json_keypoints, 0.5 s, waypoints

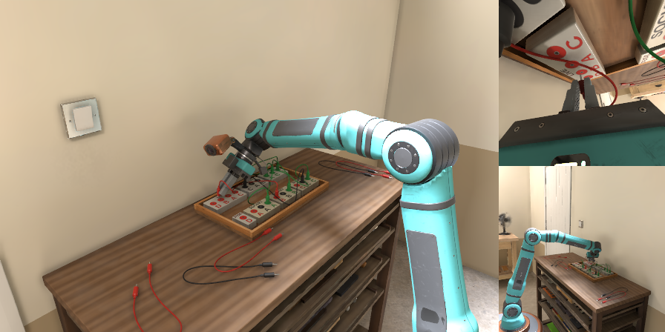R 772 203 64, 0 69 -73, -100 1 0, 11. Base. Camera -186 695 632, 77 -48 -41, -54 -84 -1
{"arm": {"points": [771.8, 120.2, 151.6, 787.5, 202.4, 64.3, 757.0, 202.6, 64.3]}, "base": [0.0, 0.0, 0.000]}

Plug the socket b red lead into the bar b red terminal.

{"arm": {"points": [768.5, 115.8, 144.4, 779.0, 197.9, 57.0, 758.5, 198.1, 57.0]}}
